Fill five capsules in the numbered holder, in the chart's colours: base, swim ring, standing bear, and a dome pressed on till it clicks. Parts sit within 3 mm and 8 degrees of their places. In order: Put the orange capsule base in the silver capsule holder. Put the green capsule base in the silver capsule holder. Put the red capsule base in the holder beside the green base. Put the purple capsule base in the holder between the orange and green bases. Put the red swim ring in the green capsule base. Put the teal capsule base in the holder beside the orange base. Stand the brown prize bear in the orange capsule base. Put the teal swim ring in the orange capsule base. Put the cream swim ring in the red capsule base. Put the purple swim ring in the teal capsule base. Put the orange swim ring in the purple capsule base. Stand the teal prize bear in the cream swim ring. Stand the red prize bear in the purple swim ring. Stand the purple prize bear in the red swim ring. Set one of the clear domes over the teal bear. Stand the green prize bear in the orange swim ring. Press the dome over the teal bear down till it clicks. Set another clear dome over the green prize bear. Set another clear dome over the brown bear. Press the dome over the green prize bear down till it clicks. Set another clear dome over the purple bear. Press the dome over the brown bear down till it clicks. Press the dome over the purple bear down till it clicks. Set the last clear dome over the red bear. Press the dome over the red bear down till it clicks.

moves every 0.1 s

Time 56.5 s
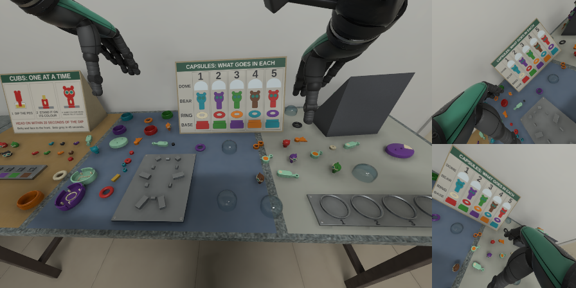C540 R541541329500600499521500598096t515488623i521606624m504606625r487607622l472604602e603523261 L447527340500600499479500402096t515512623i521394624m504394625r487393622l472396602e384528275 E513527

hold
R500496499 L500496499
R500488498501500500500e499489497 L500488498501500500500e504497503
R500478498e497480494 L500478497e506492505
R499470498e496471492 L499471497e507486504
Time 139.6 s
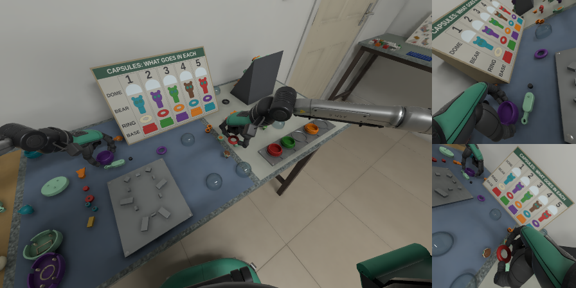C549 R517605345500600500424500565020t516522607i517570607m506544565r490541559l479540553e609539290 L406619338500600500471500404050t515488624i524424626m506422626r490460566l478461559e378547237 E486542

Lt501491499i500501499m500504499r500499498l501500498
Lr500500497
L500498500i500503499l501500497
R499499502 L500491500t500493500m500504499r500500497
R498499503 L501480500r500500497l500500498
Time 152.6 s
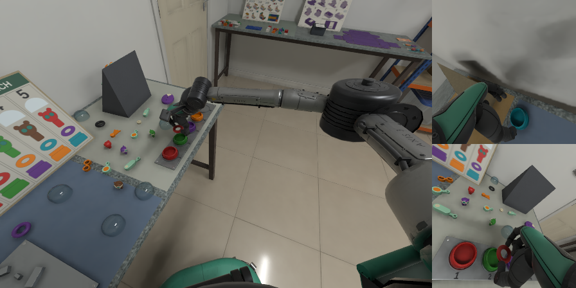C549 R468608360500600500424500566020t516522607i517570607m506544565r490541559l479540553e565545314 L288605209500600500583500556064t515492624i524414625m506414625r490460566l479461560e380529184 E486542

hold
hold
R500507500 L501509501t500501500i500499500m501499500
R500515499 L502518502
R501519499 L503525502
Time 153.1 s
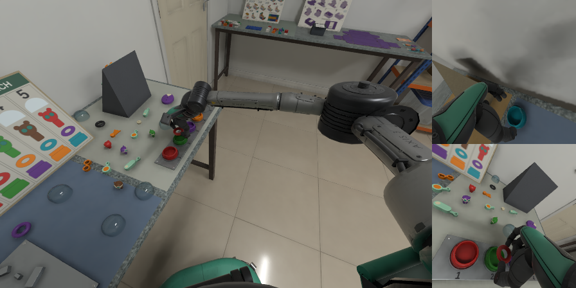C549 R468612360500600500424500565020t516522607i517570607m506544565r490541559l479540553e564547314 L288610210500600500583500556065t515493624i524413625m507413625r490460566l479461560e380530185 E486542

R501517500 L503526502
R501514500 L502524502
R500511500 L500519501
R500505500 L500510500
hold
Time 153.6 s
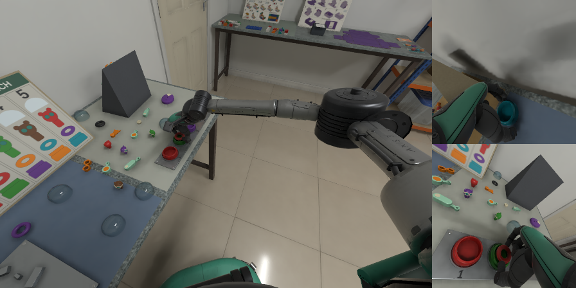C549 R468618360500600500424500566020t516522607i517570607m506544565r490541559l479540553e564550313 L289619210500600500583500556065t515493624i524413625m507413625r490460566l479461560e378532189 E486542

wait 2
R500500500
L500500500
Rt500501499i500498500 Lt500494500i500505500m500505500
Rt499500500i500499500
Rt500499500i500501500 Lt500494500i500505500m500505500
Rt500498500i500502499 Lt500495500i500505500m500505500
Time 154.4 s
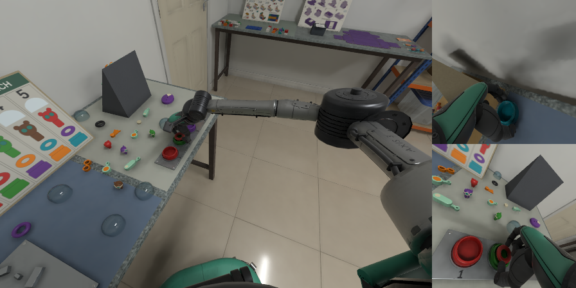C549 R468618360500600500424500566021t516522607i517571608m506544565r490541559l479540553e564550313 L289619210500600500583500556055t515488624i524418625m507417625r490460566l479461560e378532189 E486542

Rt500497500i500502500 Lt500496500i500505500m500505500
Rt500497500i500503500 Lt500496500i500505500m500505500
Rt499496500i499505500m500500503r500500502l500500502 Lt500501500i500505500m499500500
Rm500500506r500500503l500499504 Lt500496500i500501500m500501500r500500499l500500499
Rt500498500m500500506r500500504 Lt500493500i500501500m500502500r500500497l500500498
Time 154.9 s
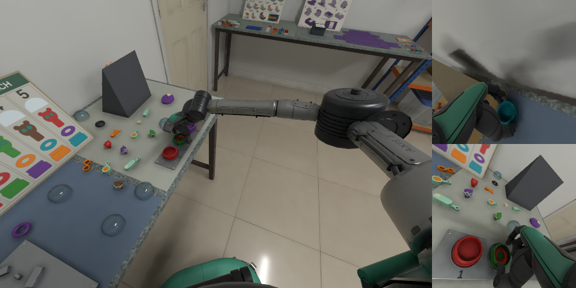C549 R468618360500600500424500566028t516517607i516577607m506544568r490541561l479540555e564550313 L289619210500600500583500556050t515487624i524423625m506421625r490460566l479461560e378532189 E486542

Ri500501500m500500505r500500503l500499504 Lt500492500l500500497
R500495500m500500503l500500502 L500494500i499503499m500504499r500500497
R500486500m500500502r500500502l500500502 L500484500t501493499i499504499r500500497l501500497
R497475496r500500502 L502470501r500500497e507497484
R492466488m500500501 L506456504r500500497l501499498
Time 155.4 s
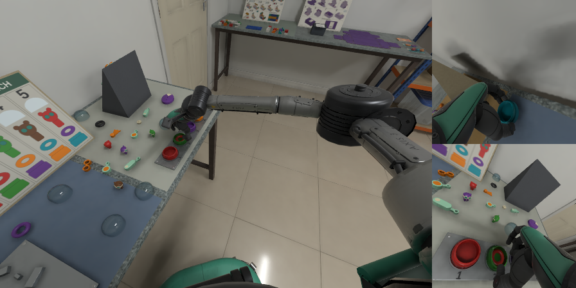C549 R468613359500600500424500566029t516517607i516577607m506544574r490541565l478539559e564547313 L289613210500600500583501556048t515485624i523422625m506421625r490460561l479461555e379530186 E486542

R483469477 L515456511501503500500
R474480466r500499501 L526469520500508500500
R468493459 L535485529500513499500i500503500r500499498l500499499
R465498458 L542495536500514499500
R465500458 L545500538500514499500
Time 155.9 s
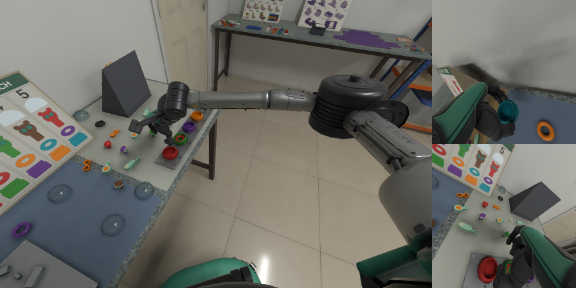C549 R455604343500600500425500566029t516517607i516577607m506544574r490540566l478539559e558544315 L302599222500600500590500544048t516485624i524422625m506421625r490459559l479459554e385526175 E486542

R466500457 L547501539500514500500
R466501457 L547501539500515500500e505499493
R466501458 L547501539500515499500
R467503459 L546501538500514499500
R468507460 L546501538500514499500
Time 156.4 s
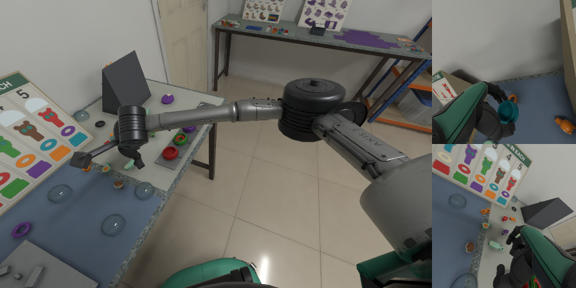C549 R438605322500600500424500566029t516517607i516577607m506544574r490540566l478539559e541546314 L326600241499600500598501520048t516485624i524422625m506421625r490459559l479459553e388524172 E486542

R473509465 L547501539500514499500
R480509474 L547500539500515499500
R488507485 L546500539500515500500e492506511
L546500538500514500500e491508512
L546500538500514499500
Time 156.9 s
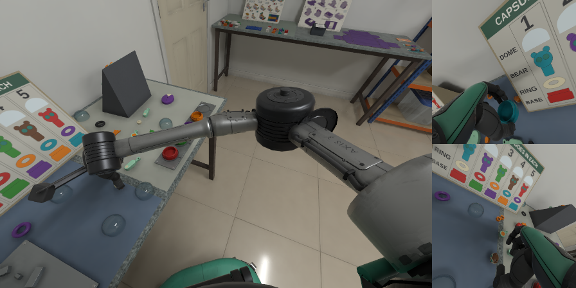C549 R429608310500600500424500566029t516516607i516577607m506544574r490540566l478539559e531549310 L349600261499600500600501495048t516485624i524422625m506421625r490459559l479459553e384526177 E486542

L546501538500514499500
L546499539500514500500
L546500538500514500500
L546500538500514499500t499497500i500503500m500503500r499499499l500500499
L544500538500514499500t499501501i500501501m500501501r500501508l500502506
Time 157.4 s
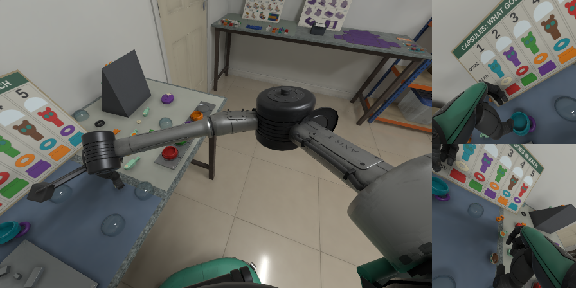C549 R429608310500600500424500566029t516516607i516577607m506544574r490540566l478539559e531549310 L373599280500600500596500470038t516478624i523425625m506425624r490459558l479459553e377530191 E486542

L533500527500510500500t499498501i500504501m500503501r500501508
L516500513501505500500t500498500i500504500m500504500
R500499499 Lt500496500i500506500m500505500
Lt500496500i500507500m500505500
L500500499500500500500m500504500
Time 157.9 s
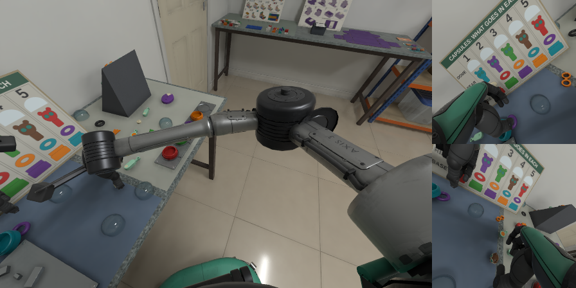C549 R429608310500600500424500566029t516516607i516577607m506544574r490540566l478539559e531549311 L381599287500600501592500462029t515475624i524432626m506431625r490460566l479461559e375532198 E486542

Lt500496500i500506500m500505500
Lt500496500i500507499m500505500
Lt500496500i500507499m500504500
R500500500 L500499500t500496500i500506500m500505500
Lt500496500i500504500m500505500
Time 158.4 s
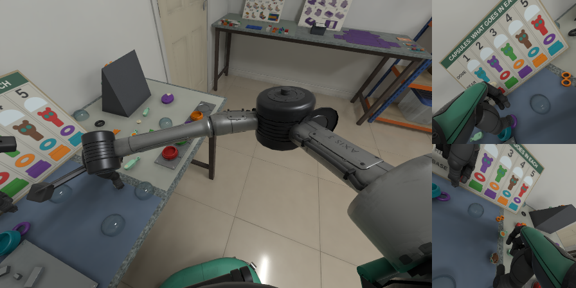C549 R429608310500600500424500566029t516516607i516577607m506544574r490540566l478539559e531549310 L381600287500600500592500462015t516470624i524442625m506438625r490460566l479461559e375532198 E486542

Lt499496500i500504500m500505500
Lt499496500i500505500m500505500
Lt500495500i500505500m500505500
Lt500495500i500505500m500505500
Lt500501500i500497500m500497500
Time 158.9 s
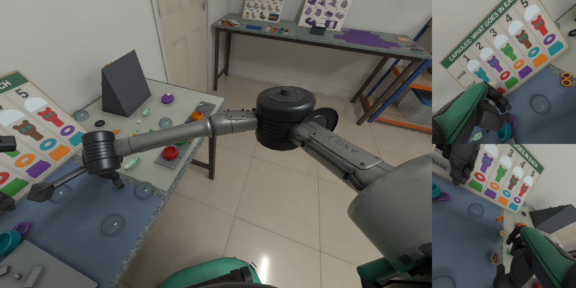C549 R429608310500600500424500566029t516516607i516577607m506544574r490540566l478539559e531549310 L381599287500600500592501462001t515463624i524448626m506445625r490460566l479461559e375532198 E486542

L500500498500497500500t500508500i500486500m500490500
L499501495500493500500t500514500i501481500m500484500
L498502492500487500500t500517500i500479500m500482500
L497503490500483500500t500518500i500481500m500482500
L497503488500481500500t500519500i499482500m500482500
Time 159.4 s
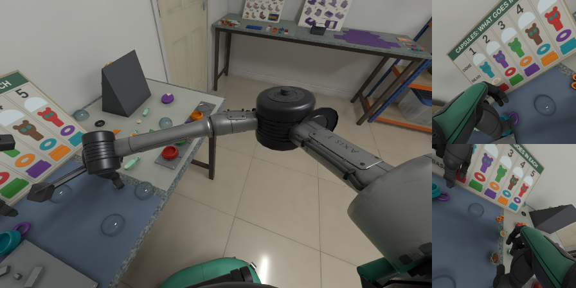C549 R429608310500600500424500566029t516516607i516577607m506544574r490540566l478539559e531549310 L381600284500600501597501477040t515480625i524425626m506425625r490460566l479461559e375533200 E486542

L497504487500480500500
L497504487500480500500m500493500
L497504487500479500500
L497503488499479500500
L497503488499480499500
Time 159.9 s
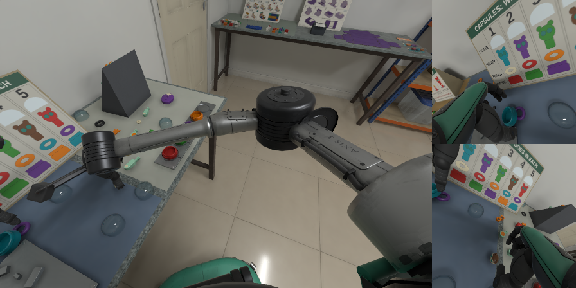C549 R429608310500600500424500566029t516516607i516577607m506544574r490540566l478539559e531549310 L379602278499600501600501509065t515494625i523413626m506413625r490460566l479461559e374534203 E486542

L497503488500480499500
L496504487500480500500
L497504487500480500500
L497503488500481500500
L497502491500484500500
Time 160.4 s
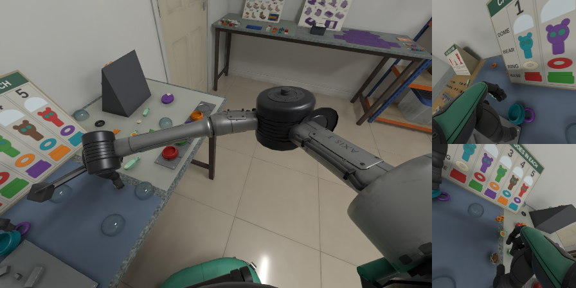C549 R429608310500600500424500566029t516516607i516577607m506544574r490540566l478539559e531549310 L377604271500600501589500546066t515494625i523413626m506413625r490460566l479461559e374535205 E486542

L498502493499489500500
L499501496499494500500
hold
hold
L499502499502501498500
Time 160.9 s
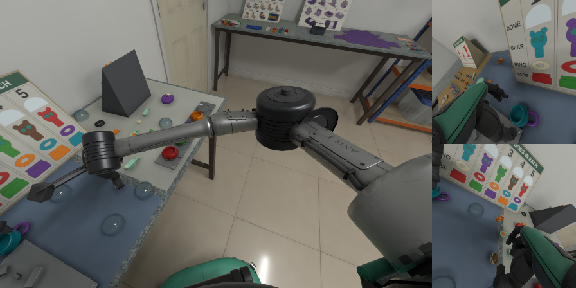C549 R429608310500600500424500566029t516516607i516577607m506544574r490540566l478539559e531549310 L377605269500600500583500555066t515494625i523413626m506413625r490460566l479461559e374535205 E486542

L498505498505503496500
L497508497507505494500
L497511498509506493500
L497516499508506493500
L498520501506505495500
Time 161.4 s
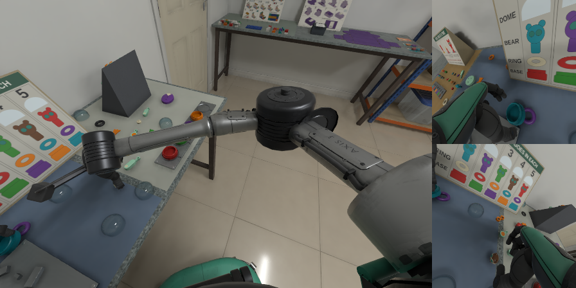C549 R429608310500600500424500565029t516516607i516577607m506544574r490540566l478539559e531549311 L376610269510599511587486548066t515494625i523413626m506413625r490460566l479461559e375532197 E486542

L499520503
L500517505
L501511503
L501504501501500500500
hold
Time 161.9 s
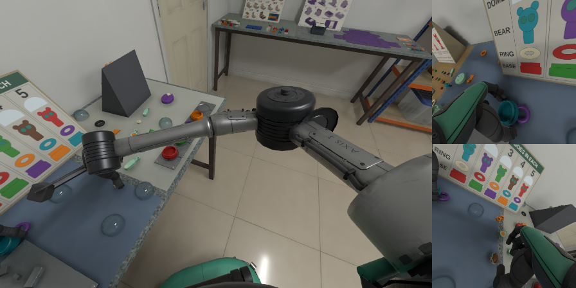C549 R429608310500600500424500566029t516516607i516577607m506544574r490540566l478539559e531549310 L376617270513598513587483546066t515494625i523413626m506413625r490460566l479461559e375533198 E486542

hold
hold
hold
Lt500495500i500504500m500505500
hold
Lm500505500
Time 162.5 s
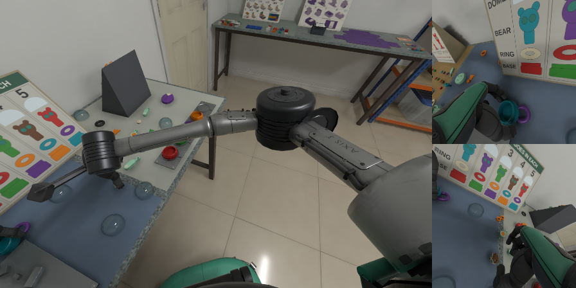C549 R429608310500600500424500566029t516516607i516577607m506544574r490540566l478539559e531549310 L376617270513598514587482545058t515490625i523416626m506417625r490460566l479461559e375533198 E486542

Lt500496500i500504500m500505500
Lt500496500i500504500m500505500
Lt500496500i500504500m500505500
Lt500496500i500505500m500505500
Lt500501500i500505500m500501500
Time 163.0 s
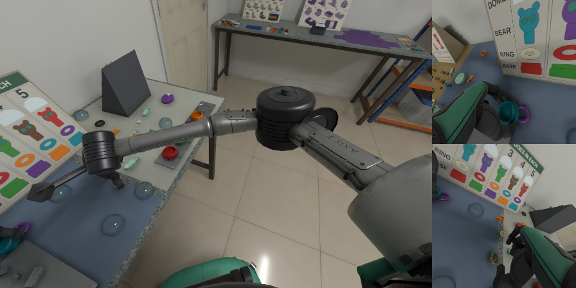C549 R429608310500600500424500566029t516516607i516577607m506544574r490540566l478539559e531549310 L376617270513598514587482545050t515487625i523422626m506423626r490460566l479461559e375533198 E486542

Li500505500
Lt500496499i500501499m500502499r500500499
Lt500491499i500501499m500504499r500500497l500499498
Ll501500497
L500495500i500503500r500500497
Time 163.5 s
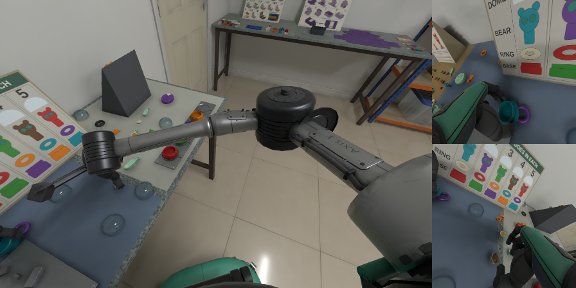C549 R429608310500600500424500566029t516516607i516577607m506544574r490540566l478539559e531549310 L376617270513598514587482545049t515486624i524422625m506423625r490460564l479461557e375533198 E486542

L500487500r500500497l501499498
L500475500t501493500r500500497l500500498
L501463500r500500497l500500498
L501461500497500500500r500499498l500500498
L501471501492500501500
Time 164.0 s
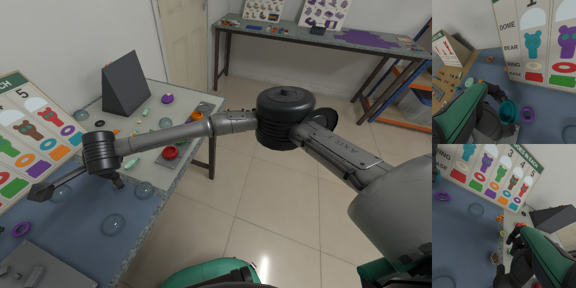C549 R429608310500600500424500566029t516516607i516577607m506544574r490540566l478539559e531549311 L376602271512599511587484546048t515486625i524422625m506423625r491460560l479461554e376530195 E486542

L501484502487501503500
L501494504485501504500m500504499r499499499l500499499
L501498503486501503500
L500499502489501502500
L500499500493501502500
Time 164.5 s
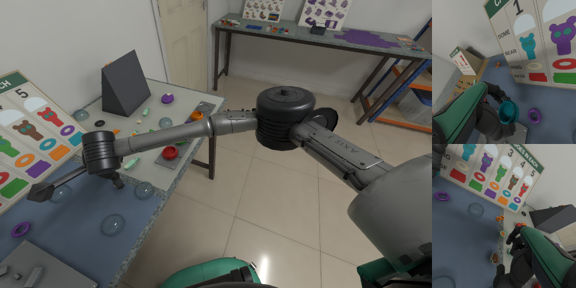C549 R429608310500600500424500566029t516516607i516577607m506544574r490540566l478539559e531549310 L376599271507599489589498546048t515486625i524422625m506423625r490459559l478459553e374535206 E486542

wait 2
L500500500
hold
R501503500t500503500i500499501
R501509500i500498500m500500499r500500499
R501517500t500502500i500498500m500500501r500501500
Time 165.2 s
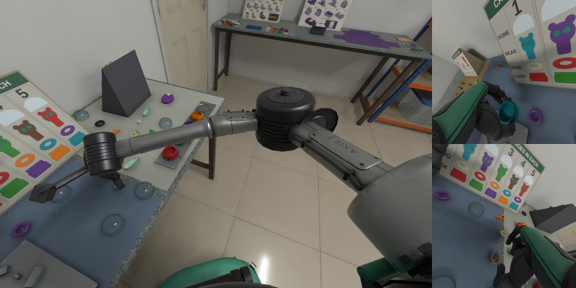C549 R429609310500600500424500565028t516518607i516577608m506544574r490540566l478539559e531549310 L376599271506599488589500546048t515486625i524422625m506423625r490459559l478459553e374536207 E486542

R501523500m500499500
R501524500t501504499i501496499m500500499r500500499l501500499
R501520500t500500499i500499500m500500499r499500500l501500500
R501513500t500503499i500497499r500500499l500500499
Rt500499501i500500501m500500501r500500501l500500501
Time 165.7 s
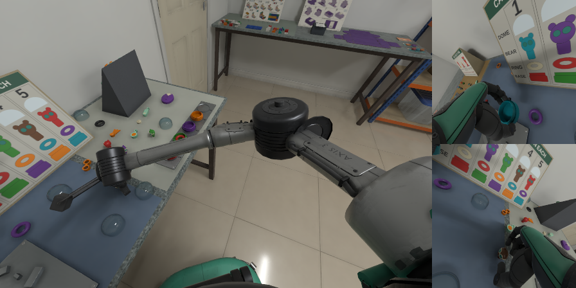C549 R429620310500600500424500565023t516521606i517574607m506543573r490540565l479539559e531554309 L376599271506599488589500546048t515486625i524422625m506423625r490459559l478459553e374536207 E486542

Rt500501500i500498500r501500500l500500501
Rt501503499i501495499m500500498r500500498l500500498
Rt500499500i500501500m500500501r499500500l501500500
Rt501504501i501496501m500500501r499500501
Rt500504501i500496501l500500501
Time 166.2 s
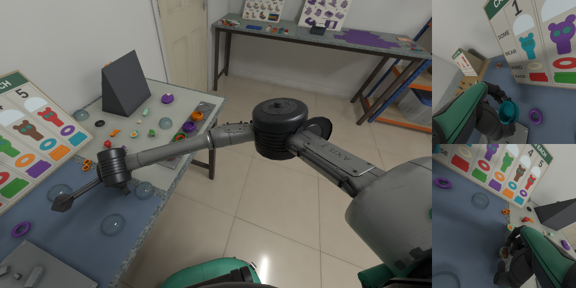C549 R429620310500600500424500565021t517522606i517571607m506543574r490540565l479539559e531554309 L376599271506599488589500546048t515486625i524422625m506423625r490459559l478459553e374536207 E486542

Ri500496500r500500501
R500500500i500495500
Rt501502500i501495500
hold
Rt501503500i501495500
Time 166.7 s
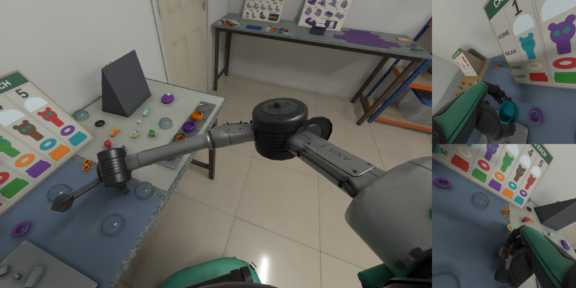C549 R429620310500600500424500566011t517527607i518564608m506543575r490540566l478539559e531554309 L376599271506599488589500546048t515486625i524422625m506423625r490459559l478459553e374536207 E486542

Rt500500499i500499499
Rt500502498i500497498m500500497r500500498l501500499
Rr500500497l501500497
R500494500t500504499i500497499m500500497
R500485500m500500497r500500497
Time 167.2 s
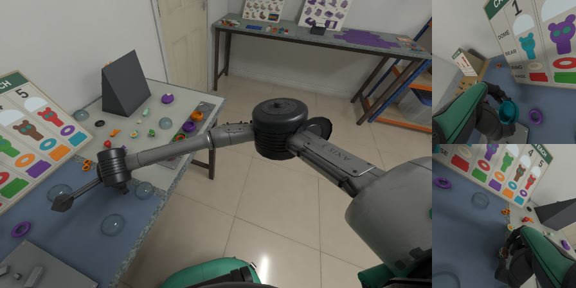C549 R429620310500600500424500566010t518528606i518563607m506543572r490540564l479539558e531554309 L376599271506599488589500546048t515486625i524422625m506423625r490459559l478459553e374536207 E486542

R501470501i501496499m500500497r500500497l501500498
R503457503m500500497l501501498
R512451508m500500497r500500497l500501498
R524456516
R534464524t500501499m500500497r500501498l500501498e537484510
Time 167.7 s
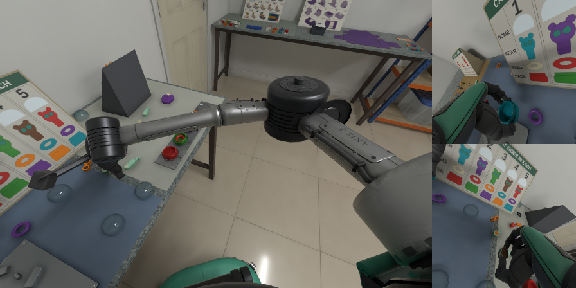C549 R434600314500600500424499566009t517530606i518563608m506544567r490540560l479540554e537544313 L376599271506599488589500546048t515486625i524422625m506423625r490459559l478459553e374536207 E486542

R540471529e542488508
R543475531
R543477532m500501500r500501499
R543477532
R543477531
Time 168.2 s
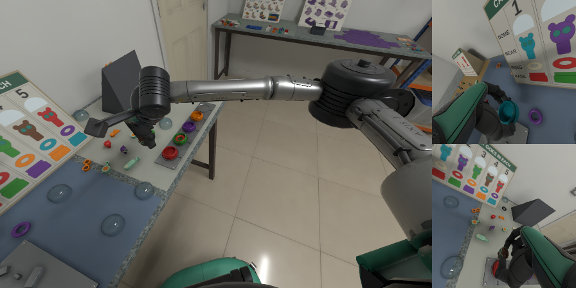C549 R455587329499600500424499566009t517529606i518563608m506544566r490541558l479541553e559538315 L376599271506599488589500546048t515486625i524422625m506423625r490459559l478459553e374536207 E486542

R542477531
R542477530500499499500
R537480527
R528485520
R517491512
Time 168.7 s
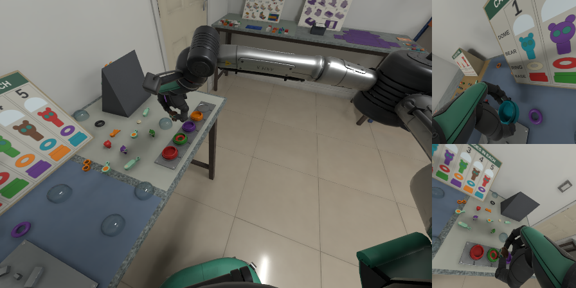C549 R474577343500600500424500565009t517529606i518563608m506544566r490541558l479541553e576534312 L376599271506599488589500546048t515486625i524422625m506423625r490459559l478459553e373536207 E486542

R507496505
hold
hold
hold
B501499500
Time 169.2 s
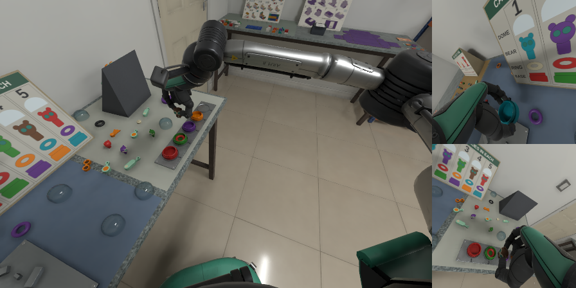C549 R475576344500600500424500565009t517529606i518563608m506544566r490541558l479541553e578533312 L376599271506599488589500546048t515486625i524422625m506423625r490459559l478459553e374536207 E486542

B505494500
B510488500
B515481500
B520475500
B526468500
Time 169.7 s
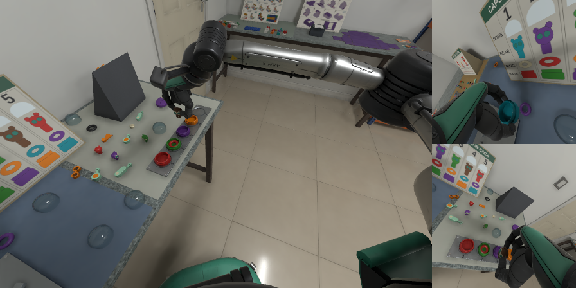C549 R475576344500600500424500565009t517529606i518563608m506544566r490541558l479541553e578533312 L376600271507599488589500546048t515486625i524422625m506423625r490459559l478459553e374536208 E486542

B530463501
R501500502 B534458501
B537454500
B540451500
B542448500
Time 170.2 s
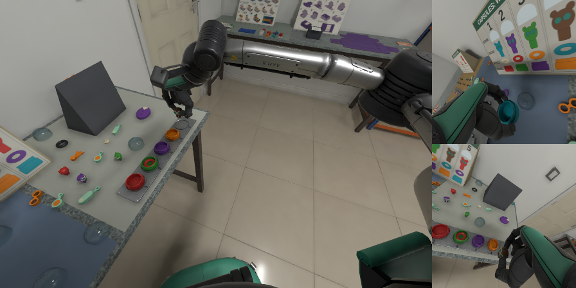C549 R475576344500600500424500565009t517529606i518563608m506544566r490541558l479541553e576533309 L376599271506599488589500546048t515486625i524422625m506423625r490459559l478459553e372536205 E486542

B543446501
B544445500
B545445500
B545445500
B543447501
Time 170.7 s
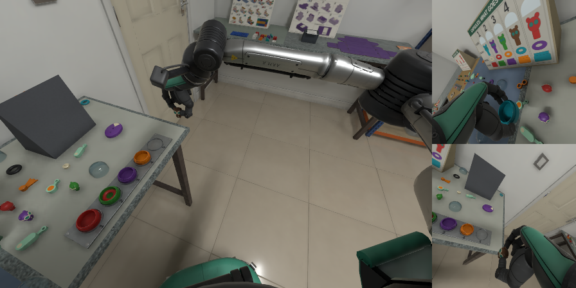C549 R475576344500600500424500565009t517529606i518563608m506544566r490541558l479541553e575533309 L376599271506599488589500546048t515486625i524422625m506423625r490459559l478459553e371536204 E486542

B541449501
B539452500
B536455500
B532460500
B528465500
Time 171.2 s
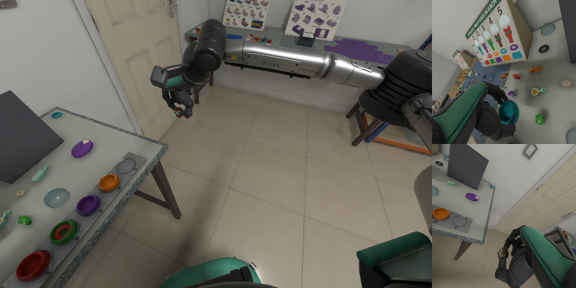C549 R475576344500600500424500565009t517529606i518563608m506544566r490541558l479541553e576533309 L376599271506599488589500546048t515486625i524422625m506423625r490459559l478459553e372536205 E486542

B524471500
B519477500
B514483500
B508490500
hold
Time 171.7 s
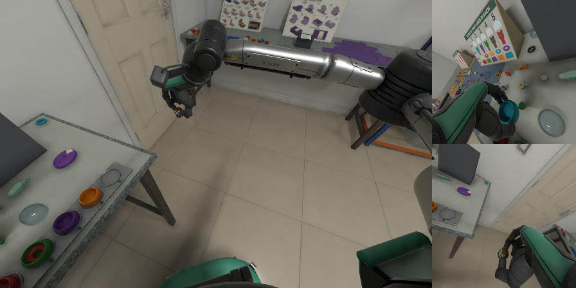C549 R475576344500600500424500565009t517529606i518563608m506544566r490541558l479541553e577533311 L376599271506599488589500546048t515486625i524422625m506423625r490459559l478459553e373536207 E486542

hold
hold
hold
hold
L506499507500503500500
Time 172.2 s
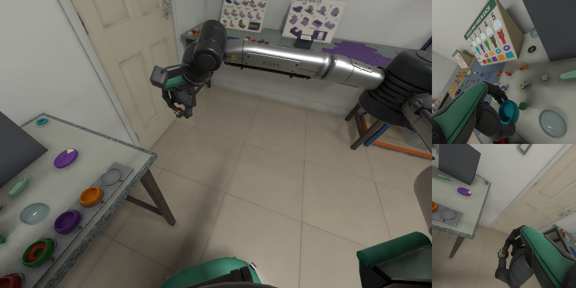C549 R475576344500600500424500565009t517529606i518563608m506544566r490541558l479541553e578533312 L376599271506599488589500546048t515486625i524422625m506423625r490459559l478459553e373536207 E486542

L512499514500507500500
L521500523500513500500
L527500530500517500500
L531500535500519500500
L532500536500520500500
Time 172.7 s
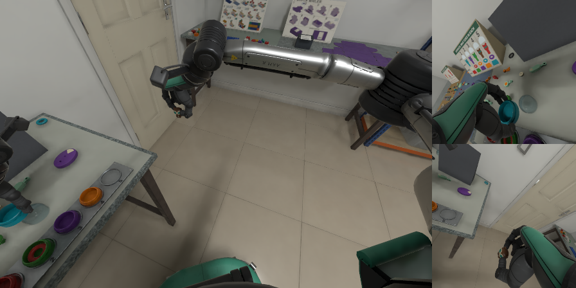C549 R475576344500600500424500565009t517529606i518563608m506544566r490541558l479541553e578533312 L388599285503599487598500521048t515486625i524422625m506423625r490458559l478459553e374540219 E486542

L532500536500520500500e505509535
L532500536500520500500e507507536
L532500536500520500500e509506536
L532500535500520500500
L529500531501520500500
